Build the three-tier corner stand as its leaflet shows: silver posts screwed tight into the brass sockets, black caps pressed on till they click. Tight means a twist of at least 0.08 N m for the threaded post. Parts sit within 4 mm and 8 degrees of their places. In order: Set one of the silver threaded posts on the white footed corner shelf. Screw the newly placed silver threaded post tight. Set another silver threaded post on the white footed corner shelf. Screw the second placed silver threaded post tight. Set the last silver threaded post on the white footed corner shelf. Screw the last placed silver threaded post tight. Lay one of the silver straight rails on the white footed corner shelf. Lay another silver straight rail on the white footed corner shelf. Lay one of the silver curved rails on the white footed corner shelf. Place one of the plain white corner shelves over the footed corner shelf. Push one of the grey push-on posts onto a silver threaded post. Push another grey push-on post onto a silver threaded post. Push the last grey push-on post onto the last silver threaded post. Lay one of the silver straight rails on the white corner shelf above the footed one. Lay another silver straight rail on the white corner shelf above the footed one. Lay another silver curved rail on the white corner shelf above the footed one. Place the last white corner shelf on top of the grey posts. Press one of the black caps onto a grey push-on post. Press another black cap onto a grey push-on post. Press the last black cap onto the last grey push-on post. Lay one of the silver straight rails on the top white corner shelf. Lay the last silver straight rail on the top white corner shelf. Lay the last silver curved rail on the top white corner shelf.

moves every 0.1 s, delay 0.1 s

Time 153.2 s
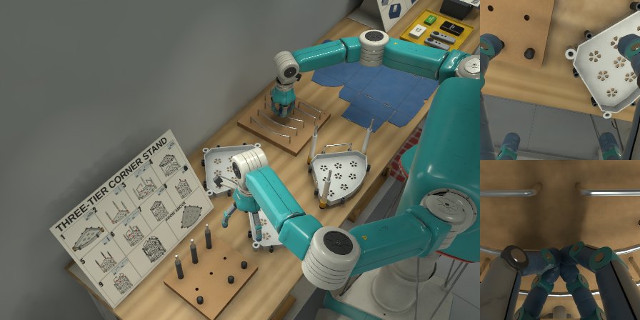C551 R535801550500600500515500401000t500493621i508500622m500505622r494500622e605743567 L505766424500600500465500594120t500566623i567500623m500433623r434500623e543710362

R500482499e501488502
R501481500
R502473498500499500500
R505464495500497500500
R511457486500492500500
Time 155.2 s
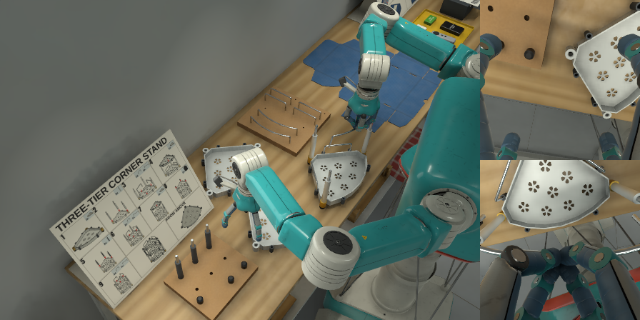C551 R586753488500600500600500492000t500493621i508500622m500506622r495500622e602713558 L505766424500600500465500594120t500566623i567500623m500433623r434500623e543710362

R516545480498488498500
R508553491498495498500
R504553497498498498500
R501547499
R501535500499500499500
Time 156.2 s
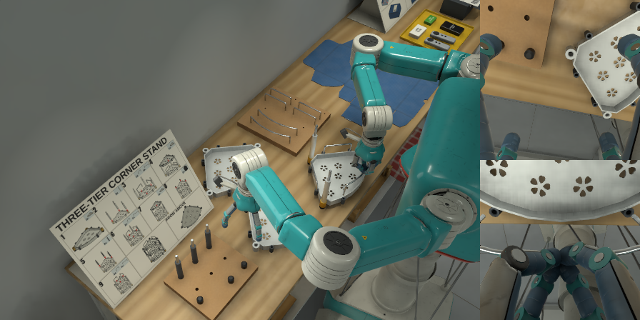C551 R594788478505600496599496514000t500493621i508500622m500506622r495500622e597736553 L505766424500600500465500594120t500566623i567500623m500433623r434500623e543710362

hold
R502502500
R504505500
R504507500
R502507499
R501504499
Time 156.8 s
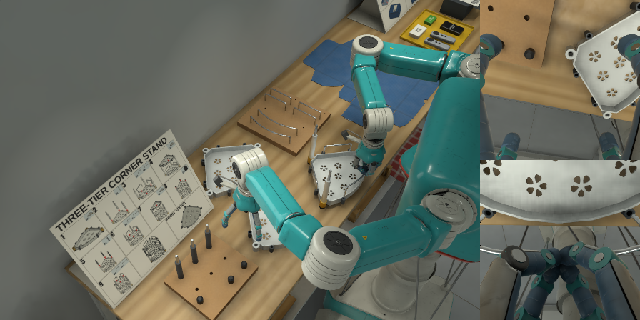C551 R595791479505600496599496514000t500493621i508500622m500506622r495500622e597738553 L505766424500600500465500594120t500566623i567500623m500433623r434500623e543710362

hold
hold
R501500500
R501501500
R501503500
R501505500
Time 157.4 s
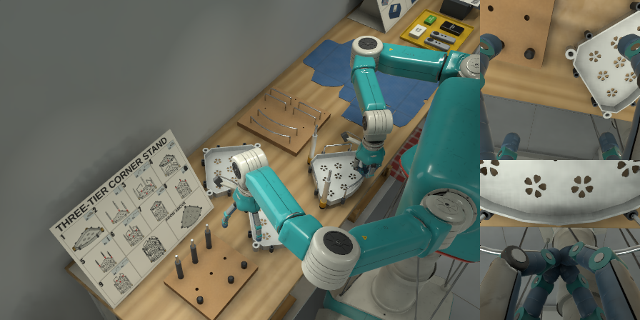C551 R596792479505600496599496514000t500493621i508500622m500506622r495500622e597739553 L505766424500600500465500594120t500566623i567500623m500433623r434500623e543710362

R500506499
R500507500
R501507500
R501505500
hold
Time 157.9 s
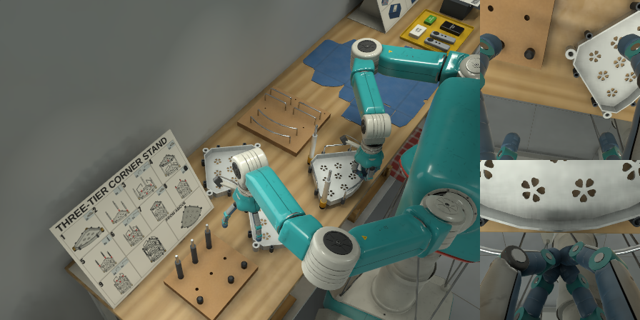C551 R595796479505600496599496514000t500493621i508500622m500506622r495500622e597741553 L505766424500600500465500594120t500566623i567500623m500433623r434500623e543710362

hold
hold
Rt500519485i469500473m500471473r530500472 L500501506
Rt500508494i484500488m500486488r515500488 L499505514
Rt500493501i504500499m500506499r495500499 L498510525
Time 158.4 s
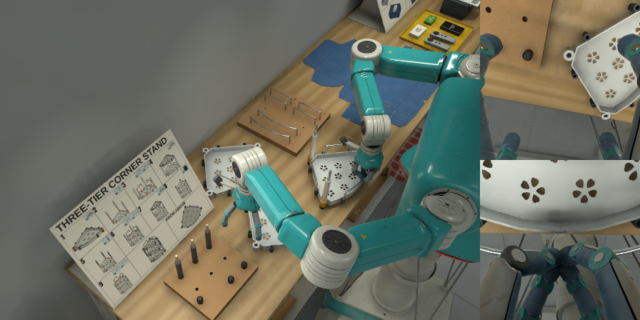C551 R595797479505600497599496514000t500493621i508500622m500506622r494500622e597742553 L505767426500600500465500594120t500566623i567500623m500433623r434500623e543710363

R501497500t500488502i511500501m500513501r487500501 L496514534
R501491500t500486503i513500502m500514502r485500502 L495518541e486507538
R501484500i512500502m500510502r487500502 L495520546
R500478500t500497501i505500501r494500501 L494520549
R500471500501500501500i501500500r499500500 L494520548
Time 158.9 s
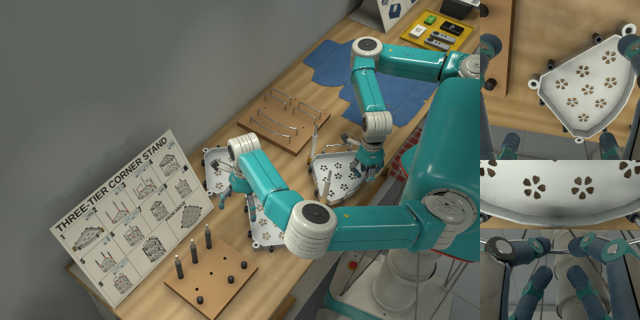C551 R596793479505600496599496514026t500480623i520500623m500519623r480500623e597740553 L502777447501600499465501594120t500566623i567500623m500433623r434500623e535714381

R500460504501502502500i499500500r501500500 L495518544501500501500
R499452512501505502500 L496515537
R498452526500511502500 L498511527
R496458539498517503500 L499507518
R495471551497522503500 L499502509
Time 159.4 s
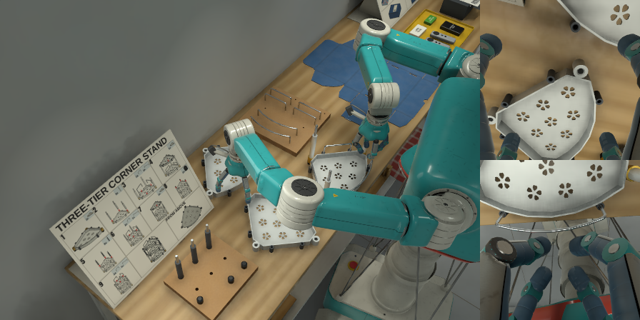C551 R594771487500600496600500501026t500480623i520500623m500519623r480500623e600727558 L499786467500600500465500594120t500566623i567500623m500433623r434500623e532722402

R494484558496525502500e545493552
R493491561496526501500e551500551
R493494561495526501500e554504544
R493495562495526501500e555505537
R493495562495526501500e555503530 L501498500
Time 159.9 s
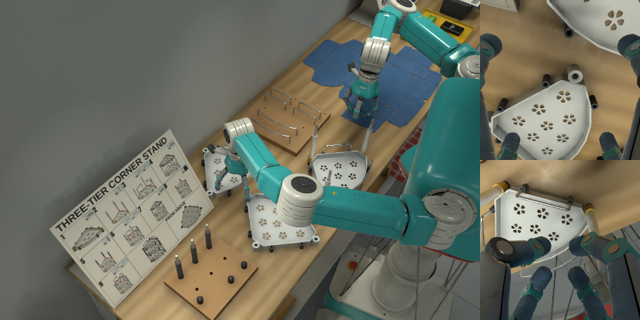C551 R589763519494599489589501455026t500480623i520500623m500519623r480500623e624724585 L498786468500600500465500594120t500566623i567500623m500433623r434500623e533723405

R494496561494526500500e552500522
R494496561494526499500
R493495561494525499500
R493495561493525499500
R493495561493526499500
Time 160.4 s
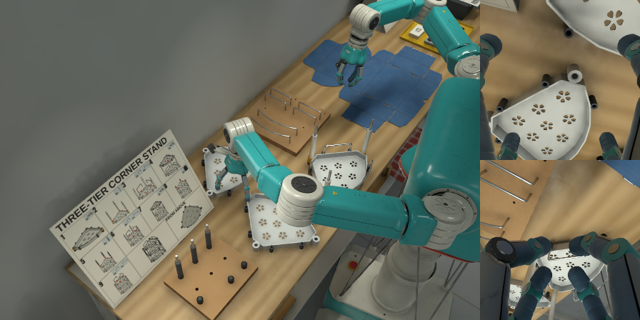C551 R585762549488598482561493421026t500480623i520500623m500519623r480500623e651724597 L498786469500600500465500594120t500566623i567500623m500433623r434500623e533723405

R493496560493525498500
R494501554493522498500
R495508546494519498500
R497514528497512499500e506504501
R500516511499505500500e504504501
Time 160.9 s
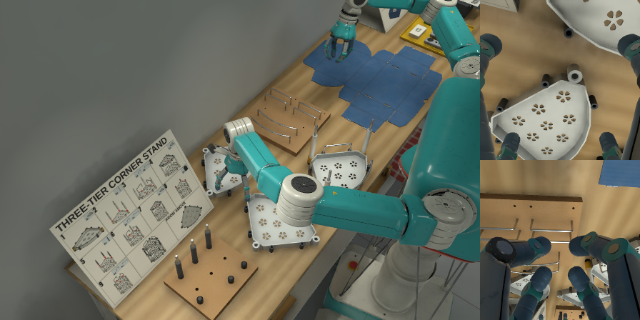C551 R579763581482595475519478404026t500480623i520500623m500519623r480500623e660725599 L498786469500600500465500594120t500566623i567500623m500433623r434500623e533723405

R501510502e501501500
Re500501500
hold
hold
hold
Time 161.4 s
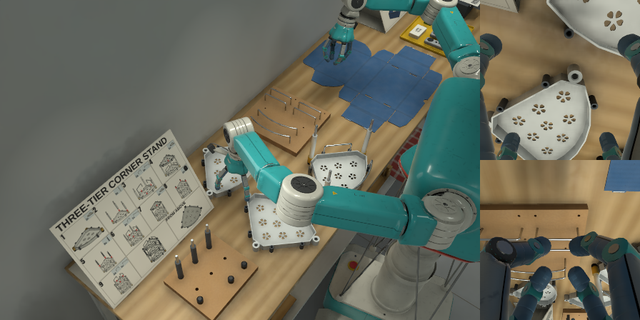C551 R579767583482595475517478404026t500480623i520500623m500519623r480500623e661726599 L498786469500600500465500594120t500566623i567500623m500433623r434500623e533723405

hold
hold
L501499499
R501498500
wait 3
B500500495
B500500482
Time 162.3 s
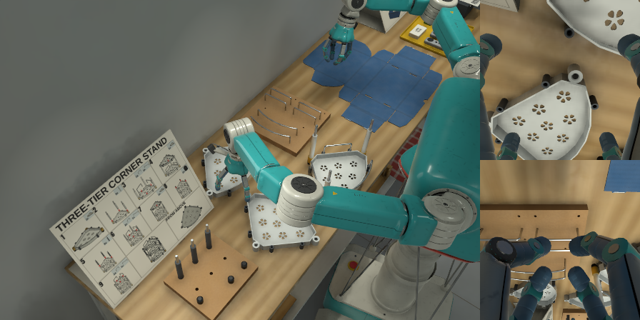C551 R579767583482595475518478404026t500480623i520500623m500519623r480500623e661726599 L498786468500600500465500594120t500566623i567500623m500433623r434500623e533723405

L501499501 B500500464
R503499500 B500499450
R502499501 B500497443
L500499501 B500495444
B500493453
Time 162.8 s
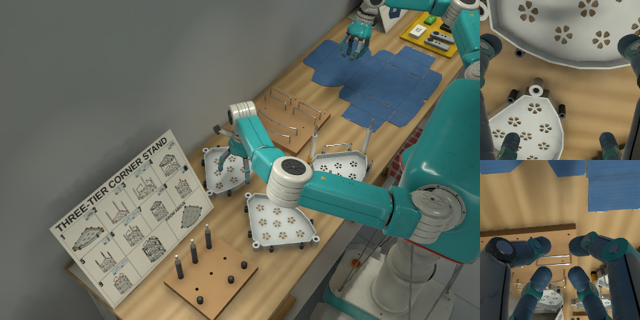C551 R597767590478595478504478403026t500480623i520500623m500519623r480500623e681726595 L501786488500600500478500598120t500566623i567500623m500433623r434500623e526723420

L500498499 B500491469
hold
R499499498 L499499497
R500498498
L501498499
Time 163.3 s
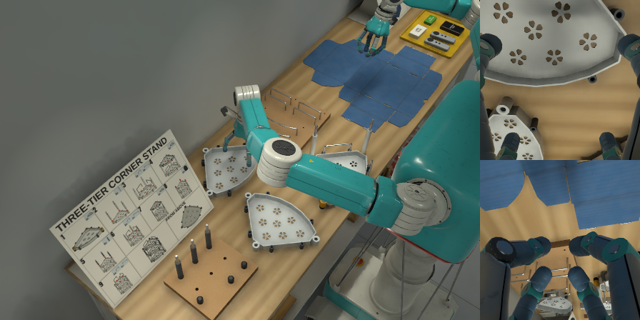C551 R610767594476595480494478403026t500480623i520500623m500519623r480500623e694726590 L504786502500600500488500599120t500566623i567500623m500433623r434500623e522723432

hold
hold
hold
L494502499 B500500500
L486507498
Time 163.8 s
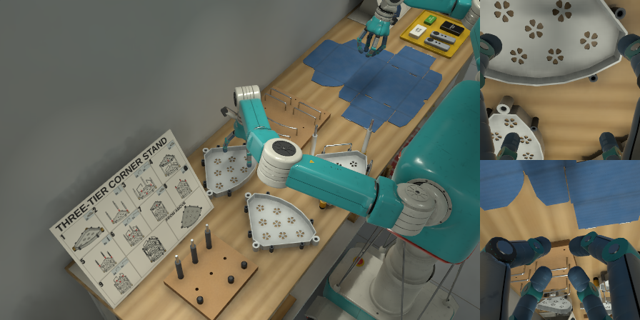C551 R610767593476595480494478403026t500480623i520500623m500519623r480500623e694726590 L504786502500600500488500599120t500566623i567500623m500433623r434500623e523723432

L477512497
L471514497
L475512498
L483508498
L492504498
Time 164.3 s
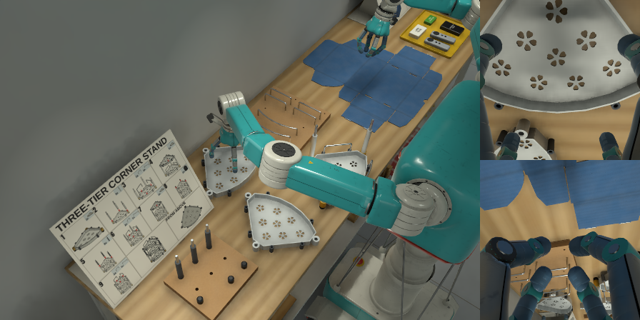C551 R610767593476595480494478403026t500480623i520500623m500519623r480500623e694726590 L492793501501600500488500599120t500566623i567500623m500433623r434500623e524729436

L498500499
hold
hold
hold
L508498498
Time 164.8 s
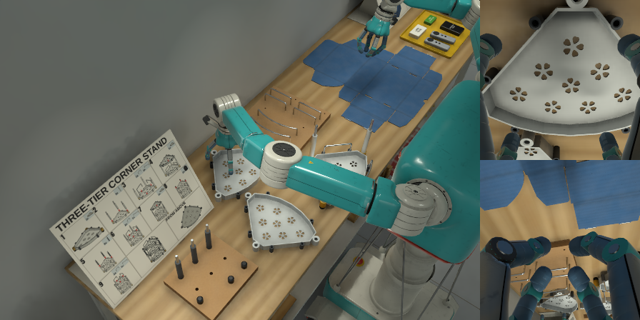C551 R610767593476595480494478403026t500480623i520500623m500519623r480500623e694726590 L490794500500600501488500599120t500566623i567500623m500433623r434500623e524730437

L516498497
L520498496
L519498497
L511498498
L504498499
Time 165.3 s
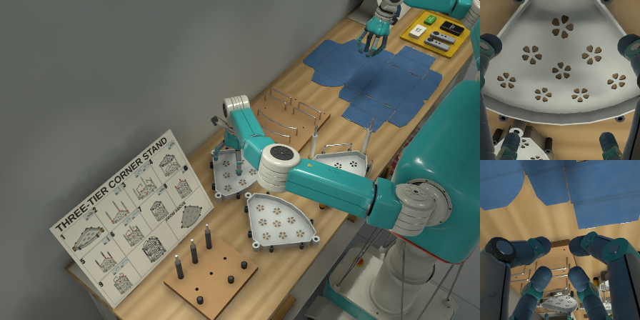C551 R610767593476595480494478403026t500480623i520500623m500519623r480500623e693726590 L497794499500600500488500599120t500566623i567500623m500433623r434500623e522728432

hold
hold
hold
L501507499
L501517499
L500526499
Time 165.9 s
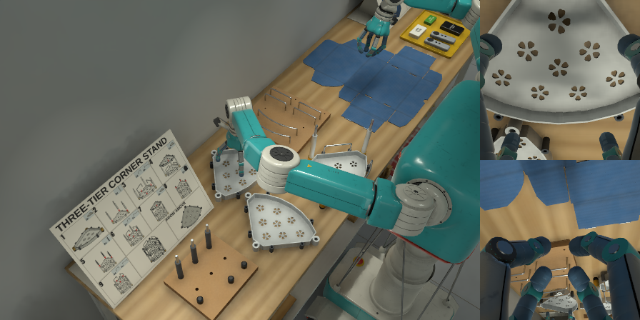C551 R610767593476595480494478403026t500480623i520500623m500519623r480500623e693726590 L498796499500600500488500599120t500566623i567500623m500433623r434500623e522728431

L500529499
L501526499
L501520499
L501510499
hold
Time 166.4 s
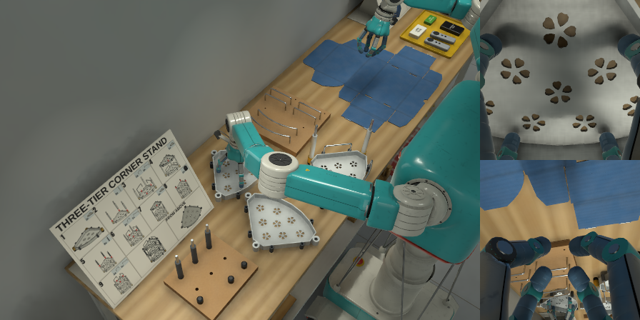C551 R610767593476595480494478403026t500480623i520500623m500519623r480500623e693726590 L498810499500600500488500599120t500566623i567500623m500433623r434500623e523737433

hold
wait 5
Lt500511497i509500497m500491497r491500497
Lt500517493i516500493m500484493r484500493
Lt500516493m500484493
Lt500514493i512500494m500488494r488500495
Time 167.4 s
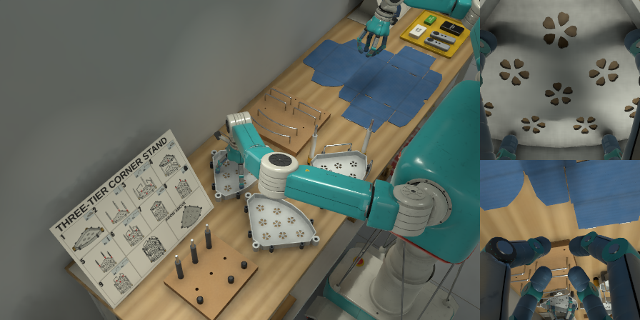C551 R610767593476595480494478403026t500480623i520500623m500519623r480500623e694726590 L498810499500600500488500599126t500574621i573500621m500427621r427500621e523737433

Lt500513492i514500492m500486492r490500495
Lt500514491i516500491m500484491r487500493
Lt500517489r484500491
Lt500519488i515500491
Lt500521487
Lt500523486
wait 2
L501490500
